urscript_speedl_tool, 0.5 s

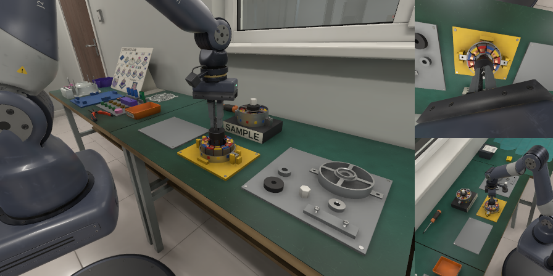R 13 235 555, 0 100 0, -94 0 34, 9. Base. Camera 343, -2 45 89, 100 6 0

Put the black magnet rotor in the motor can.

speedl(in_tool([0.000, 0.000, 0.057, 0.00, 0.00, 0.00]), a=5)
rq_move(255)
set_base([0.000, 0.000, 0.000])
